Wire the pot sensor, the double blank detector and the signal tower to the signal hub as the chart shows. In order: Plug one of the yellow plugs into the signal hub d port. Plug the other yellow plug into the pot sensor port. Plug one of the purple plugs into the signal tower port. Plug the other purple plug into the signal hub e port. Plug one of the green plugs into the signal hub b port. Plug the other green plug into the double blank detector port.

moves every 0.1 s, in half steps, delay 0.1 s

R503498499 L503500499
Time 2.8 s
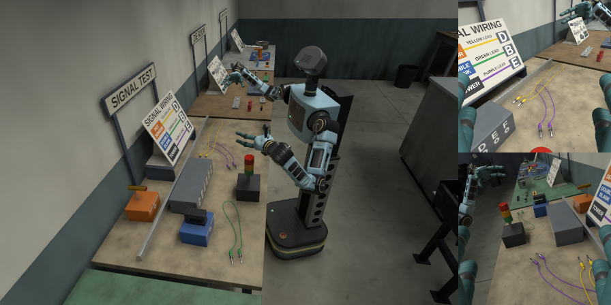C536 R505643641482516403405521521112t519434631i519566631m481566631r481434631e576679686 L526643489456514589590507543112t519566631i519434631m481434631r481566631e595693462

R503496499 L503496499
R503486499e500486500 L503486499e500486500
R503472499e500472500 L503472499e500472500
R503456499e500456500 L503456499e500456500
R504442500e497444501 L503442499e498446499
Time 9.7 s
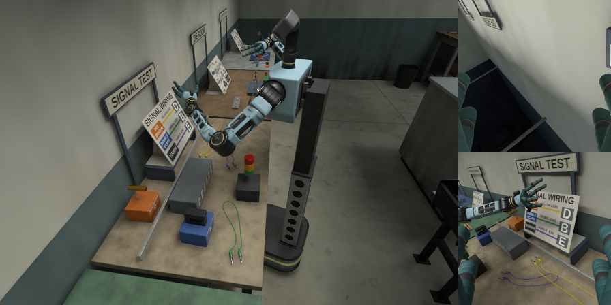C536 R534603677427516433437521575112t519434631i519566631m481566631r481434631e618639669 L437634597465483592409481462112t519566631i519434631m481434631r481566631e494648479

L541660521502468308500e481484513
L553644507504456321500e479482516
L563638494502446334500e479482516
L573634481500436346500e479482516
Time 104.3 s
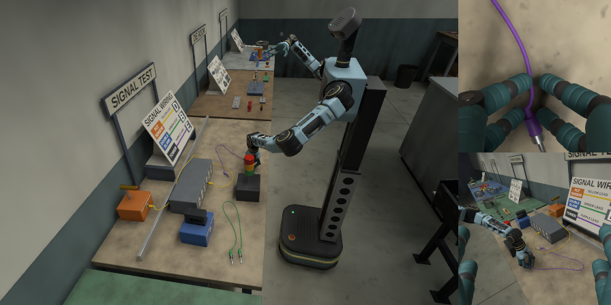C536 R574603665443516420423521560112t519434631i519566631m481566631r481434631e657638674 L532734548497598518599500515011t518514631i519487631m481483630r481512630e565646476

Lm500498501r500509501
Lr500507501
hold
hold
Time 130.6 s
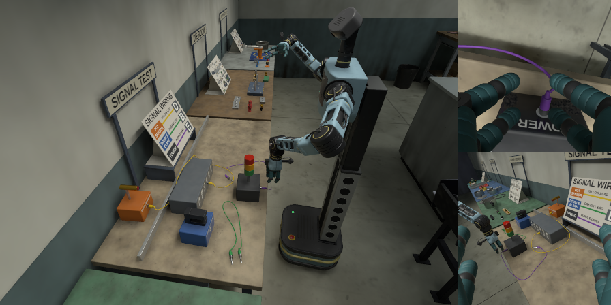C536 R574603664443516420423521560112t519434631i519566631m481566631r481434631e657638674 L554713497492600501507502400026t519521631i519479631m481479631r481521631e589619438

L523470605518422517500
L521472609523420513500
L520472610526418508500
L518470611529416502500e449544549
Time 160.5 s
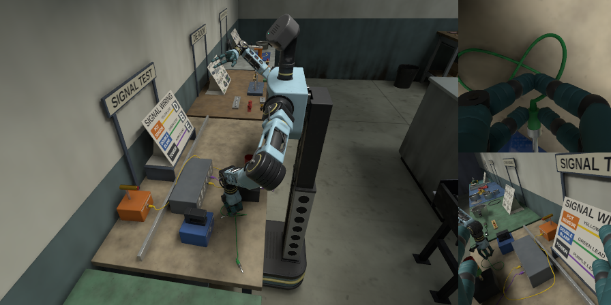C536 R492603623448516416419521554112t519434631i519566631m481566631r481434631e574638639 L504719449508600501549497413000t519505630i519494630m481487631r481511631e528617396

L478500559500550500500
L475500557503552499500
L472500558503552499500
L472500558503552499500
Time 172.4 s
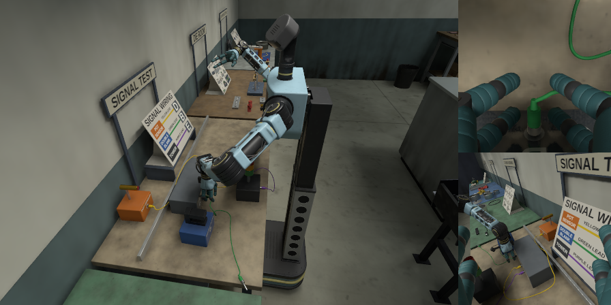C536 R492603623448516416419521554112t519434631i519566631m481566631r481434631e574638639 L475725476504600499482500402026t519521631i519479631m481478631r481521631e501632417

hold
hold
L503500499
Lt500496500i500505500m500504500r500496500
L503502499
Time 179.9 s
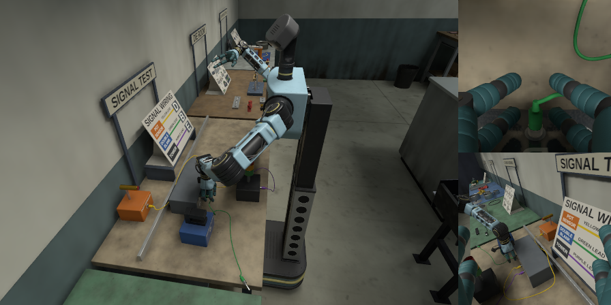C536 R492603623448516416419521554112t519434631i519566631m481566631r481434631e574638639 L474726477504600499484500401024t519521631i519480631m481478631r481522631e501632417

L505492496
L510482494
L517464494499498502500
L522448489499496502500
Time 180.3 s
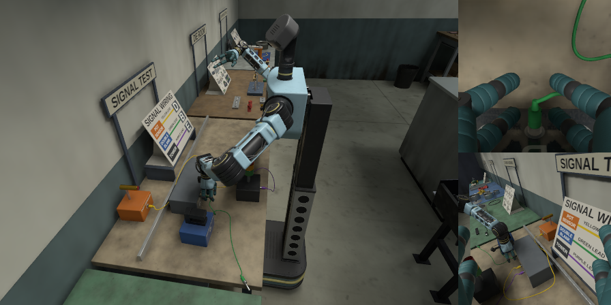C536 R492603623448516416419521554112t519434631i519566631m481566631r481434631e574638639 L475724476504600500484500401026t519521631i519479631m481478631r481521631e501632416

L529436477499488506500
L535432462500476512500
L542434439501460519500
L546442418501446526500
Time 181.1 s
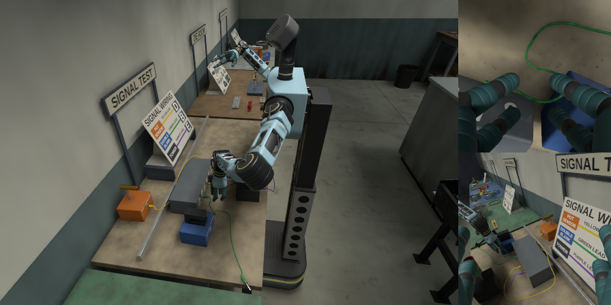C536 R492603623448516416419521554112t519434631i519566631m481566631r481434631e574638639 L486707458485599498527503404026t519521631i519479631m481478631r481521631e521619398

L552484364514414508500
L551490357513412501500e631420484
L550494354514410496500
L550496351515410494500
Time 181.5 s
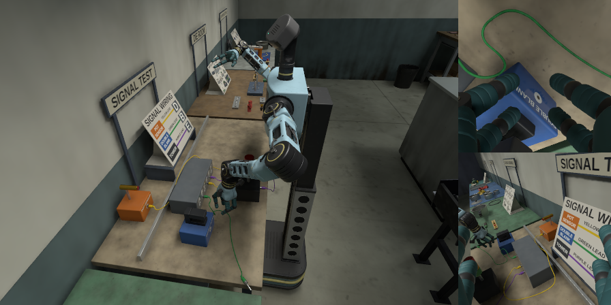C536 R492603623448516416419521554112t519434631i519566631m481566631r481434631e574638639 L494704436482598497568511427026t519521631i519479631m481478631r481521631e542605393

L549496348515410494500
L548496346514410496500e580454517
L547496343512408495500e564466518
L545498346512410495500e551478515
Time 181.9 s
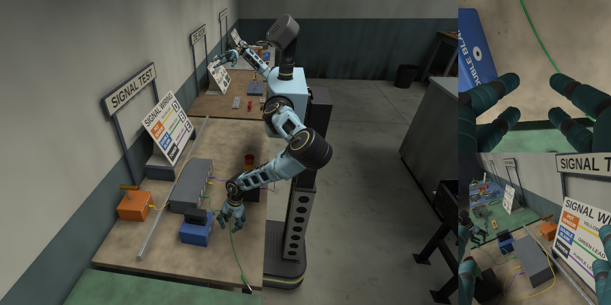C536 R492603623448516416419521554112t519434631i519566631m481566631r481434631e574638639 L501704412486599497594512469026t519521631i519479631m481478631r481521631e558596394

L539508357515412494500e530494508
L533522376519416495500e513512501
L522544404525424493500
L512562433529436493500
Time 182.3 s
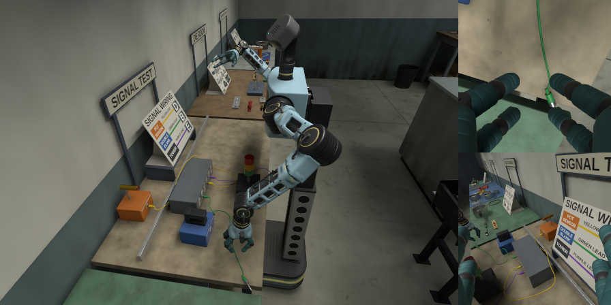C536 R492603623448516416419521554112t519434631i519566631m481566631r481434631e574638639 L508706391490600501598510518026t519521631i519479631m481478631r481521631e564594396

L505572459527450492500
L499574477524464495500
L499560490
L498542495507490499500
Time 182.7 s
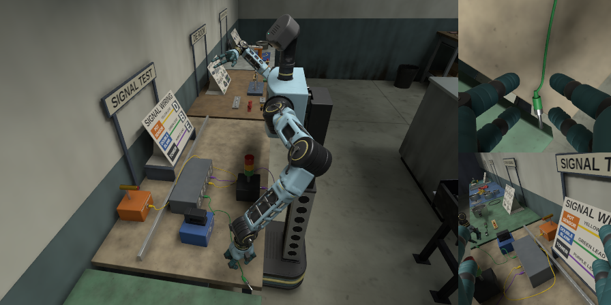C536 R492602623448516416419521554112t519434631i519566631m481566631r481434631e574638639 L508717384492599514590501544026t519521631i519479631m481478631r481521631e558602393

L501524498
L502510501500498500500
hold
hold
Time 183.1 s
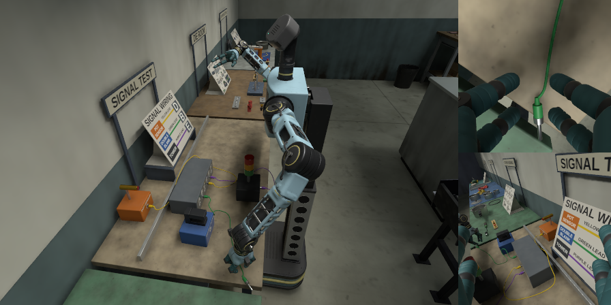C536 R492603623448516416419521554112t519434631i519566631m481566631r481434631e574638639 L508721384492598515588500547026t519521631i519479631m481478631r481521631e554605393

hold
hold
hold
hold
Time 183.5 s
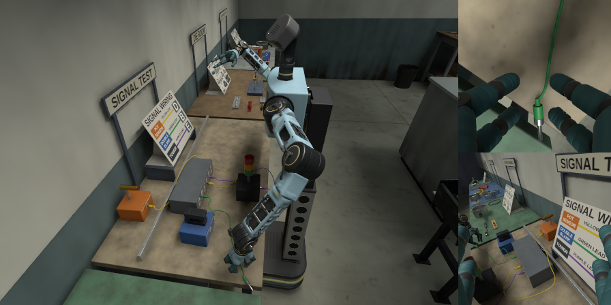C536 R492603623448516416419521554112t519434631i519566631m481566631r481434631e574638639 L508721384492599515588500547026t519521631i519479631m481478631r481521631e554605393

L502500501
hold
hold
L502500501
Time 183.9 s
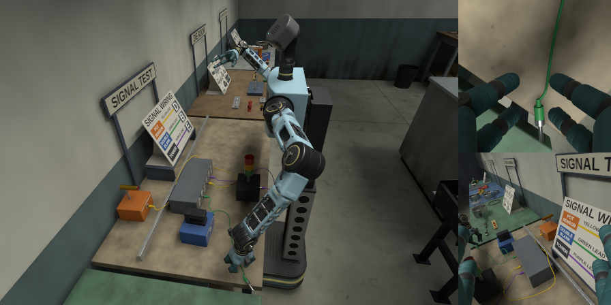C536 R492603623448516416419521554112t519434631i519566631m481566631r481434631e574638639 L508721384492599515588500547026t519521631i519479631m481478631r481521631e554605393

hold
hold
hold
hold
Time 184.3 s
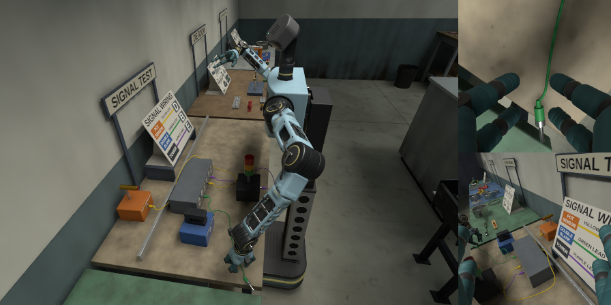C536 R492603623448516416419521554112t519434631i519566631m481566631r481434631e574638639 L508721384492599515588500547026t519521631i519479631m481478631r481521631e554605393

hold
hold
hold
L507510495500494500500
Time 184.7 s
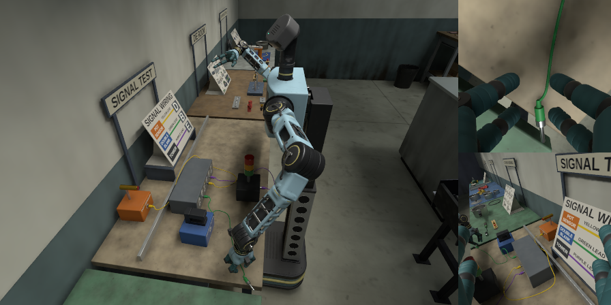C536 R492603623448516416419521554112t519434631i519566631m481566631r481434631e574638639 L508721384492599515588500547026t519521631i519479631m481478631r481521631e554605393

L516522488500488500500
L523540483500482500500
L528550479500480500500e469520498
L523552479e459524500
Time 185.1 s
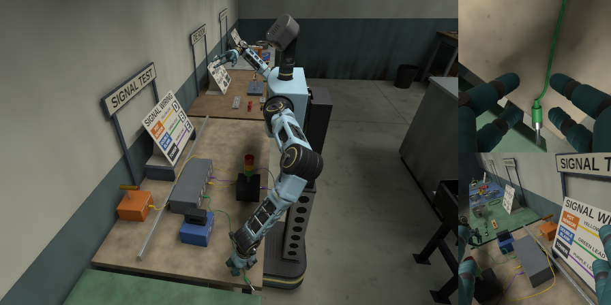C536 R492603623448516416419521554112t519434631i519566631m481566631r481434631e574638639 L510725382491598515585500553026t519521631i519479631m481478631r481521631e553607393

L519548483e454522500
L510538487e458516501
L505526491
L503516495
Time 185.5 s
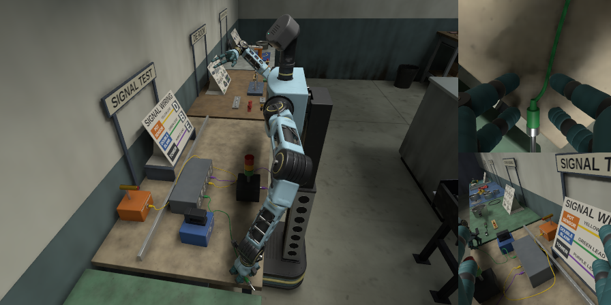C536 R492603623448516416419521554112t519434631i519566631m481566631r481434631e574638639 L513733380490598515583499557026t519521631i519479631m481478631r481521631e547610392

hold
L503502499
Lm500501500
hold
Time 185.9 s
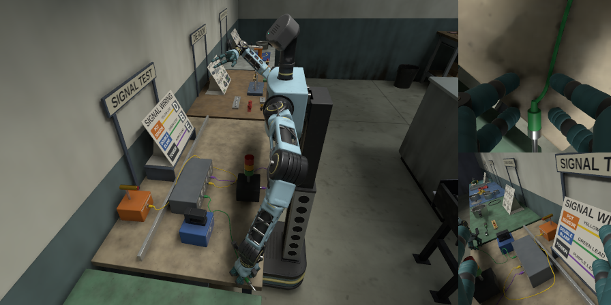C536 R492603623448516416419521554112t519434631i519566631m481566631r481434631e574638639 L513734380490599514583500557026t519521631i519479631m481478631r481521631e544611392

Lr500500501
hold
L503502499m500501501
L507502492500498500500
L510502487500496500500
L510504487
hold
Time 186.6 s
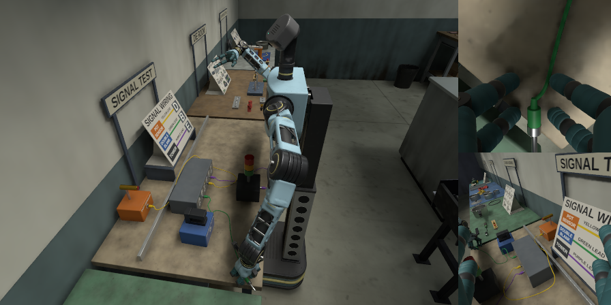C536 R492603623448516416419521554112t519434631i519566631m481566631r481434631e574638639 L514734379491599514582500557026t519521631i519479631m481479632r481520631e544611392

hold
L504502497m500500499
Lr500502501
hold
L504502497501500503500t500496500i500505500m500505500r500496501
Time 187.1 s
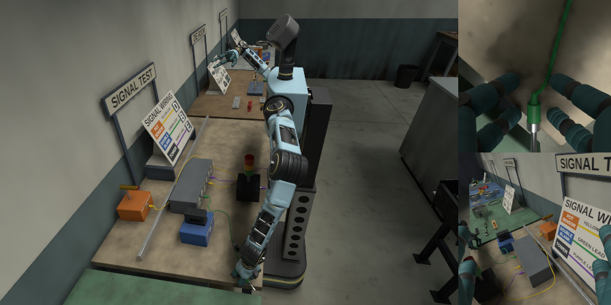C536 R492603623448516416419521554112t519434631i519566631m481566631r481434631e574638639 L514734378491599514581499558026t519521631i519479631m481479631r481520631e544611392

hold
Lt500496500i500505500r500496500
Lt500496500i500505500m500505500r500495500
Lt500496500i500505500m500505500r500494500
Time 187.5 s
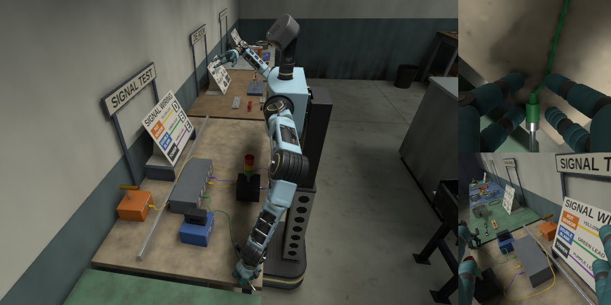C536 R492603624448516416419521554112t519434631i519566631m481566631r481434631e574638639 L515734378490599514581500558017t519517631i519484631m481484631r481518631e545611392

Lt500496500i500505500m500505500r500495500
Lt500496500i500505500m500505500r500494500
Lt500496500i500505500m500505500r500494500
Lt500496500i500505500m500506499r500496499
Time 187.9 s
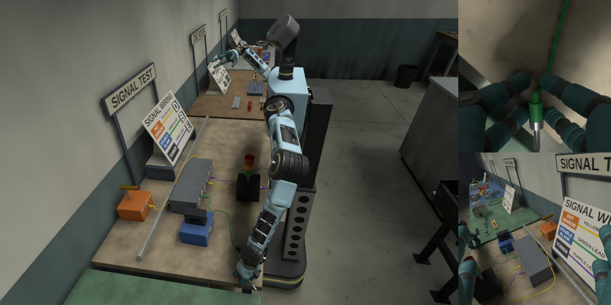C536 R492603623448516416419521554112t519434631i519566631m481566631r481434631e574638639 L515734378490599514581500558006t519511631i519490631m481488632r481516632e545611392

Lt500496500i500505500m500501499r500499499
Lt500496500i500504500
Li500501500m500502499r500498499
Lt500497499i500506497m500508498r500492498
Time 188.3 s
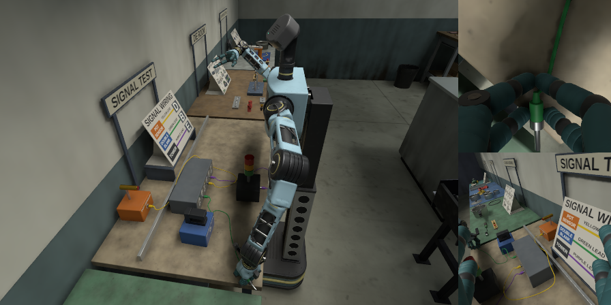C536 R492603623448516416419521554112t519434631i519566631m481566631r481434631e574638639 L514734378490599514581500558000t519507631i519493632m481488631r481516631e545611392

Lt500493496i500513493m500515494r500485495
Lt500489494i500519489m500521490r500478491
Lt500489493i500519488m500522489r500478490
Lt500489494i500519489
hold
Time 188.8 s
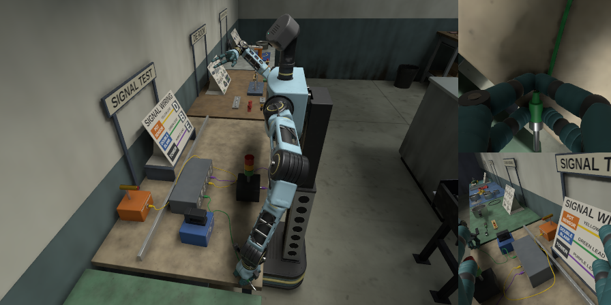C536 R492603623448516416419521554112t519434631i519566631m481566631r481434631e574638639 L514734378490599514581500558000t519506630i519496630m481490631r481514631e545611392

Li500518490
hold
L502496501
L503486504
L502470505501504498500
L501456507500508500500
L499452513500518500500
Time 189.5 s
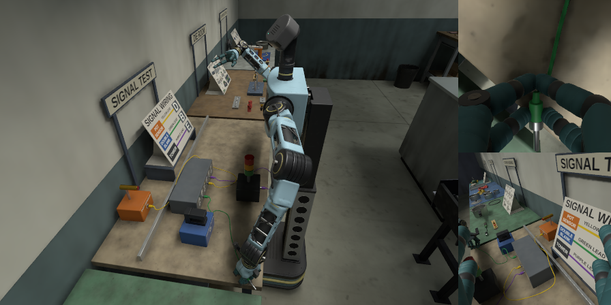C536 R492602623448516416419521554112t519434631i519566631m481566631r481434631e574638639 L514731378490599514582500557000t519506630i519496630m481490631r481514631e547610392

L498454520498526499500
L496464528498536499500
L494472531498544499500
L493480533498550499500
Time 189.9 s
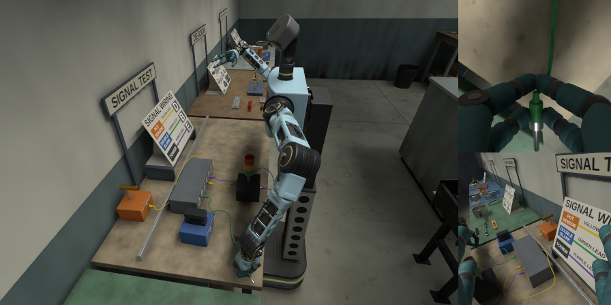C536 R492603623448516416419521554112t519434631i519566631m481566631r481434631e574638639 L514725381493599514589500545000t519506630i519496630m481490631r481514631e551605392

L494484536500552500500
L495484536500552500500
L495484536500552500500
L495484534500552500500
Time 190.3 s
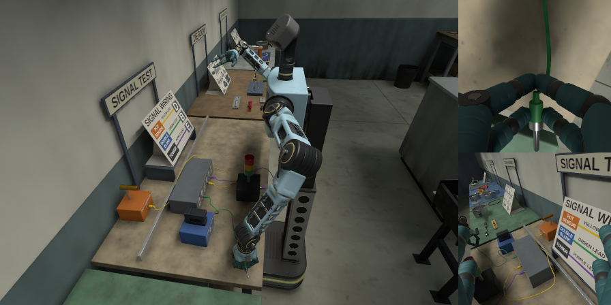C536 R492603623448516416419521554112t519434631i519566631m481566631r481434631e574638639 L513722387497599515598500518000t519506630i519496630m481490631r481514631e552603393

L495486534503552499500
L495486534503552499500
L495488534503552499500
L495492534500552500500
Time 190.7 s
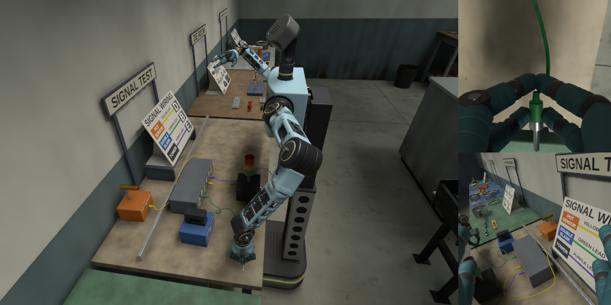C536 R492603623448516416419521554112t519434631i519566631m481566631r481434631e574638639 L512720392502599516599500489000t519506630i519496630m481490631r481514631e552602393

L494494536500552500500
L494496536499552502500
L495498534499552502500
L493500533499552502500
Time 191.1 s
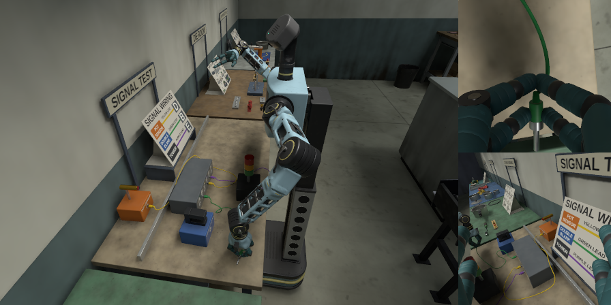C536 R492603623448516416419521554112t519434631i519566631m481566631r481434631e574638639 L511719398506599514592500462000t519506630i519496630m481490631r481514631e551601393

L493500533500552500500
L493500533500552500500
L493500533501552498500
L493500533501552498500
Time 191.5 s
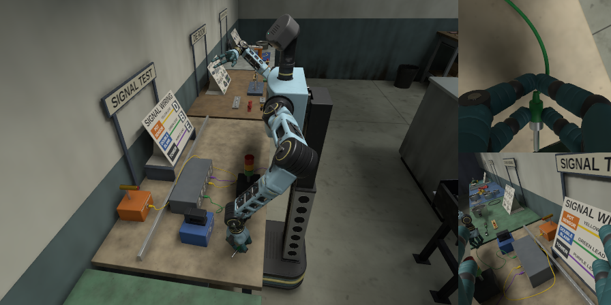C536 R492603623448516416419521554112t519434631i519566631m481566631r481434631e574638639 L510719403510599512578500437000t519506630i519496630m481490631r481514631e549602393

L493498533501554498500
L494498531500552500500
L494500531502552501500
L492500530502552501500
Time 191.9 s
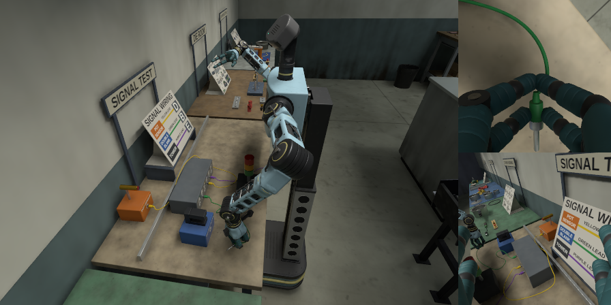C536 R492603623448516416419521554112t519434631i519566631m481566631r481434631e574638639 L508719408513599509556500417000t519506630i519496630m481490631r481514631e546603392

L494500531500552500500
L492500530500552500500
L492500530500552500500
L492500530500552500500
